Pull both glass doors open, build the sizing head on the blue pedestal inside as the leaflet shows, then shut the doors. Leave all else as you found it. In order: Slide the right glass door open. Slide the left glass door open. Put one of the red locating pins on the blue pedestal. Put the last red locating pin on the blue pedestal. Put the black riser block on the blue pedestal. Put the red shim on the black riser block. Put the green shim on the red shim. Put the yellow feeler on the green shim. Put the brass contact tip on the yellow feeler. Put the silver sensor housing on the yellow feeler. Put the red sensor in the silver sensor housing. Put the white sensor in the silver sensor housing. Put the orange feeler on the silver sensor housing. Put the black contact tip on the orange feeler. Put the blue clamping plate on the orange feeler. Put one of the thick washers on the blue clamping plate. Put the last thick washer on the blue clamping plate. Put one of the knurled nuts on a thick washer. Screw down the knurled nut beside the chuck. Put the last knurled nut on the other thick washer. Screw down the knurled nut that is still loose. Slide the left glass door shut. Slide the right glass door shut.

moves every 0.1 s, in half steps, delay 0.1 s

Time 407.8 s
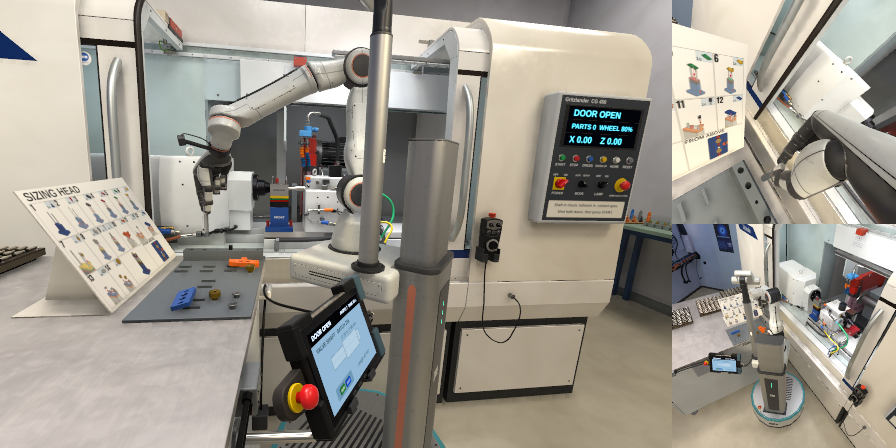C512 R398545514499600500442500581000t522552677i523582678m509564589r486561579l469559572e517440504

R536454623502518499500
R536456627502520499500
R535458625502522499500
R539458628504522498500
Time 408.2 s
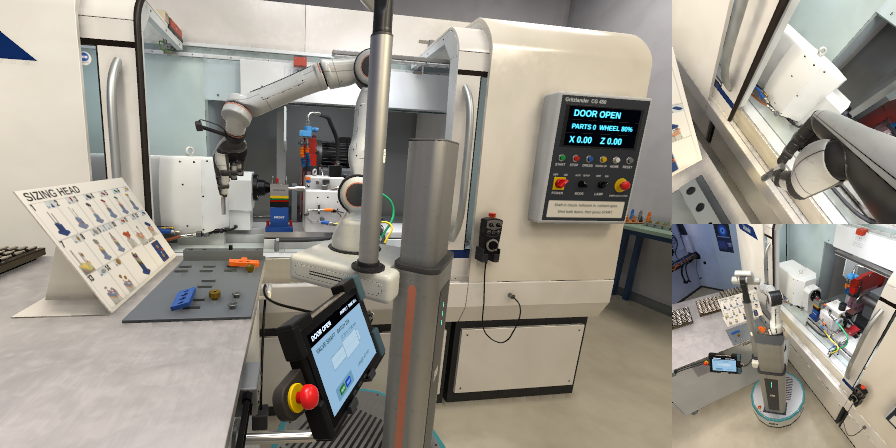C512 R405535539499600499452501588000t522552677i523582678m509564589r486561579l469559572e525441504

R538458626504520500500
R539458628504520500500
R538458626504522500500
R538458626504522498500
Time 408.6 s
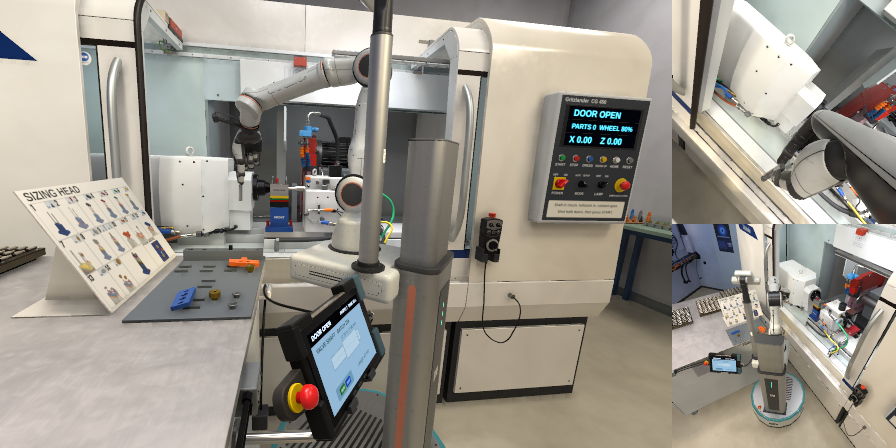C512 R412526566499600499466501594000t522552677i523582678m509564589r486561579l469559572e525441502

R537458629504522498500
R537458629506520499500
R537460624506520499500
R537458624504522500500
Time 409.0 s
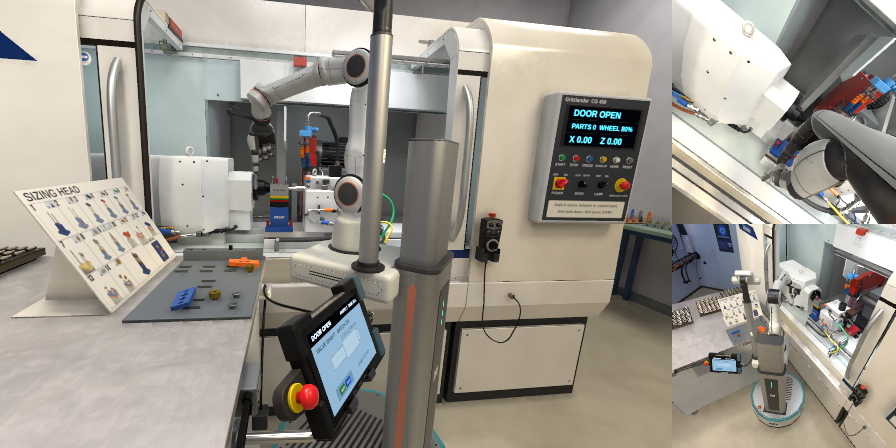C512 R420517593499600499481500598000t522552677i523582678m509564589r486561579l469559572e518440505

R536458627504522498500
R537458629504520498500
R536458627504520500500
R537460624504520500500
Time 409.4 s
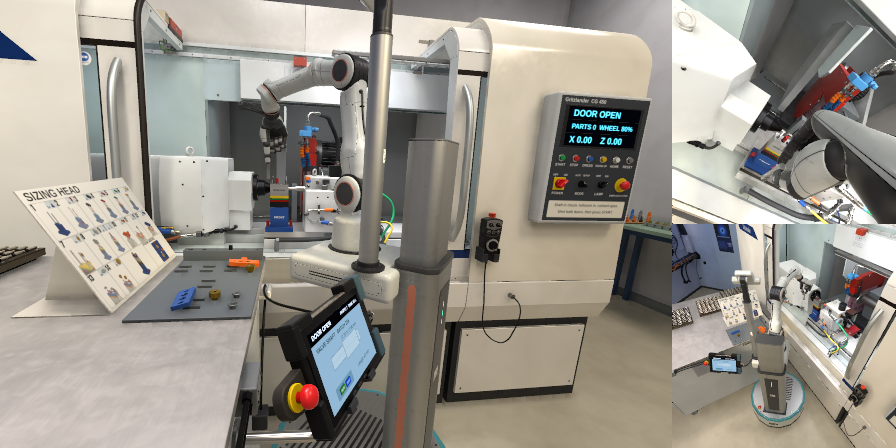C512 R428508620499600500496500600000t522552677i523582678m509564589r486561579l469559572e509441514

R534474622504520498500
R529492617504518498500
R517520588504512500500
R508540556
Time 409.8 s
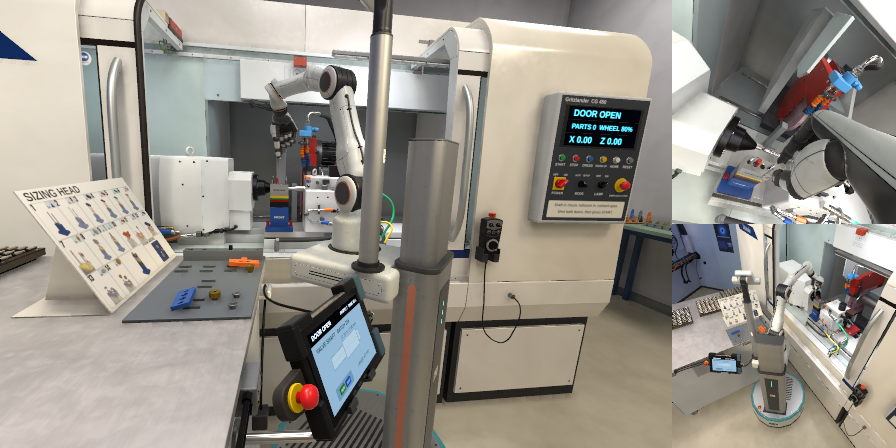C512 R435502647499600500510500599000t522552677i523582678m509564589r486561579l469559572e499447530

R500540531504502500500
R497530517
R499516507
hold
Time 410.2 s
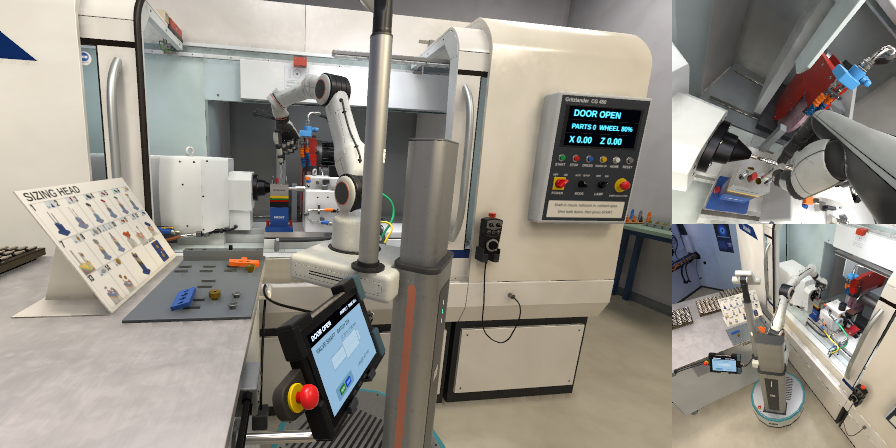C512 R435510656499600501513499599000t522552677i523582678m509564589r486561579l469559572e496449536

hold
R501498497502500499500
hold
hold
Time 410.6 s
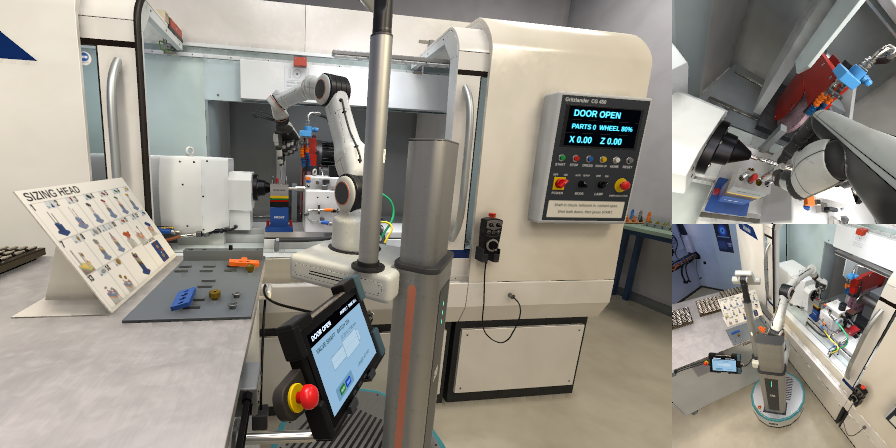C512 R435511656500600502513498599000t522552677i523582678m509564589r486561579l469559572e496449536

hold
Rt502509498
hold
R502496495
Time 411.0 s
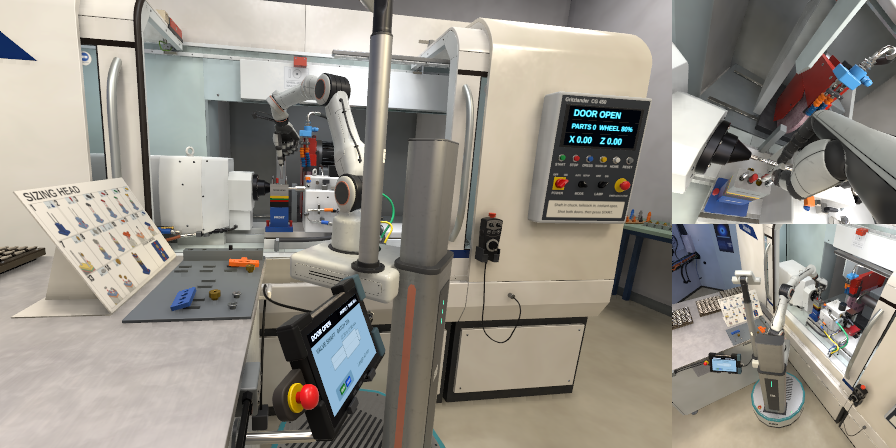C512 R435511656500600502513498599000t522552677i523582678m509564589r486561579l469559572e496449536

hold
R502496495
hold
hold
hold
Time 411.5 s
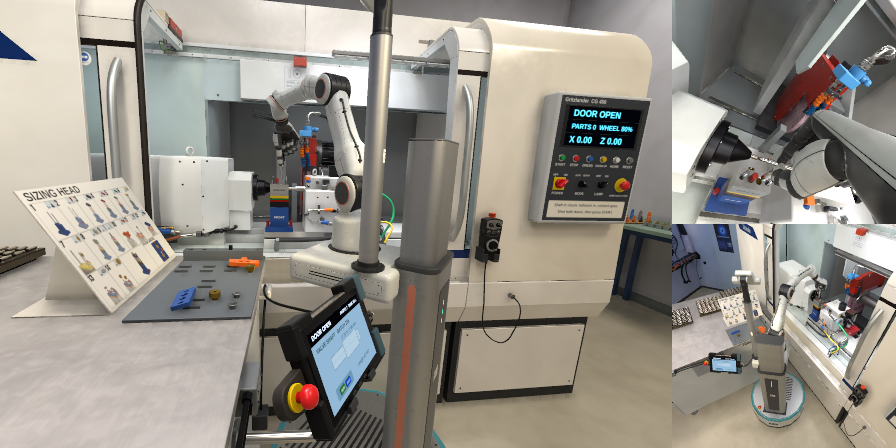C512 R435511656500600502513498599000t522552677i523582678m509564589r486561579l469559572e496449536

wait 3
R504504498
R504512498498500501500
R504518498
R504520498496500502500
R502516499
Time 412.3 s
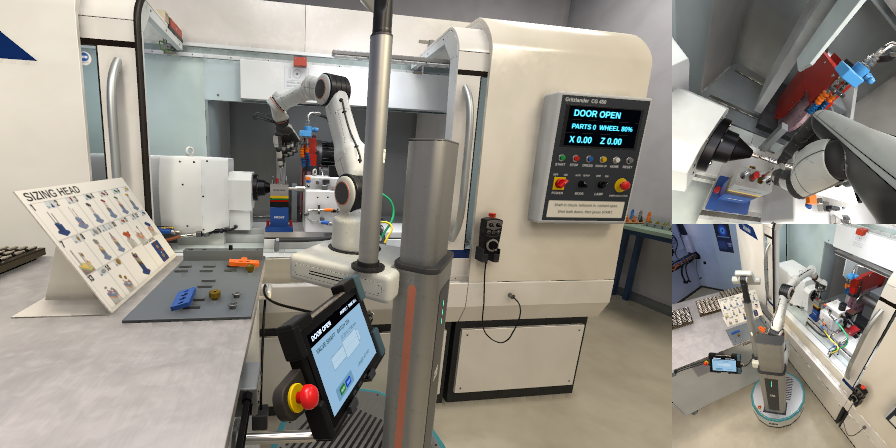C512 R435513656500600502513499599000t522552677i523582678m509564589r486561579l469559572e496449536

R502512499
hold
hold
hold
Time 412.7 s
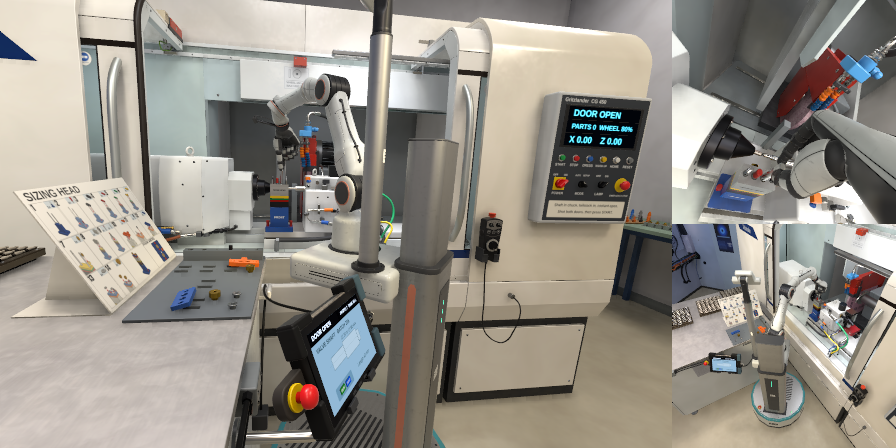C512 R435517656499600500513500599000t522552677i523582678m509564589r486561579l469559572e496450537

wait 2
R503500496
R503504496
R502506499
R502506499
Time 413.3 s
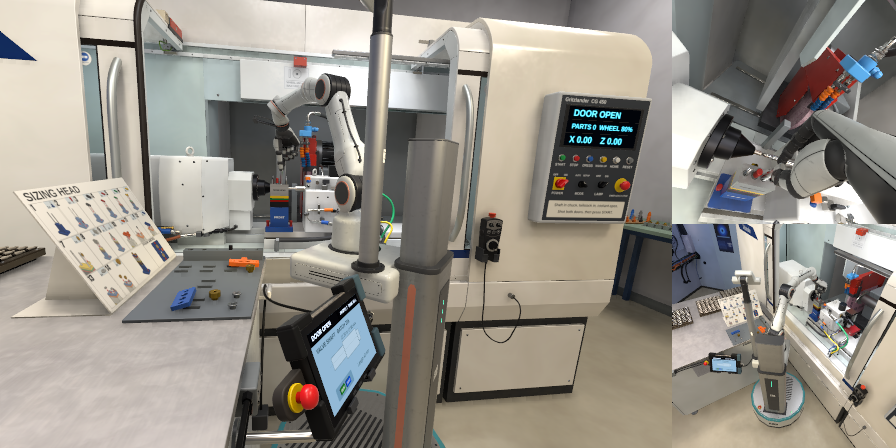C512 R436517656499600500513500599000t522552677i523582678m509564589r486561579l469559572e496450537

R501506497
R503508496
R503508496
R502508499
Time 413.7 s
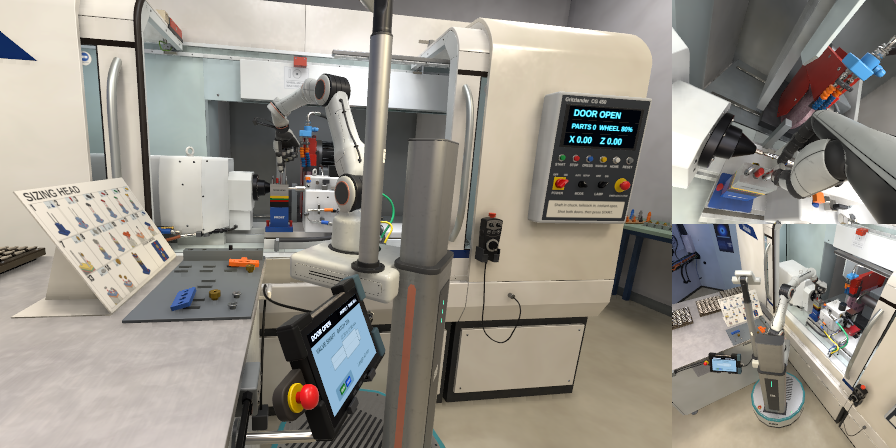C512 R435519656499600500513500599000t522552677i523582678m509564589r486561579l469559572e496450537

R502508499
R501510497
R503510496
R501508497
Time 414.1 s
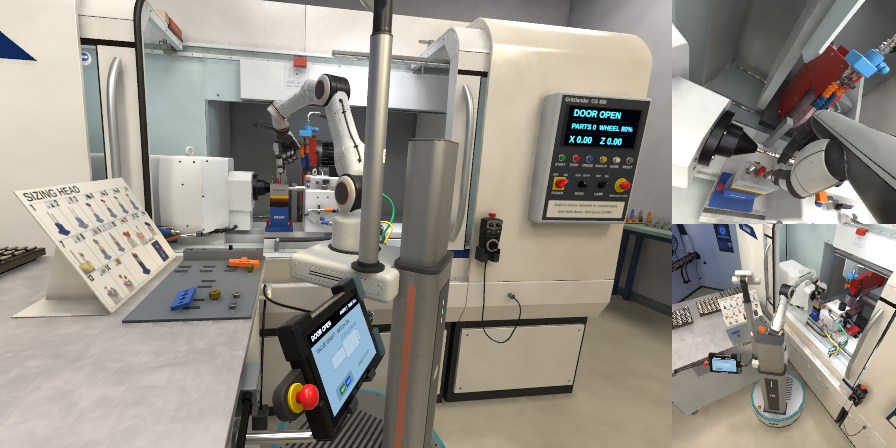C512 R436521656499600500513500599000t522552677i523582678m509564589r486561579l469559572e496450537

R502508499
R501508497
R503510496
R503508496
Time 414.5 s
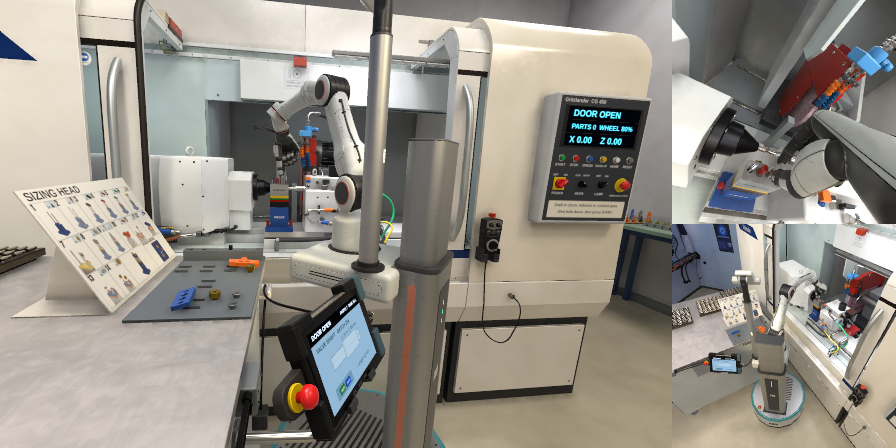C512 R435524656499600500513500599000t522552677i523582678m509564589r486561579l469559572e496450537

R502508499
R502508499
R503510496
R503510496
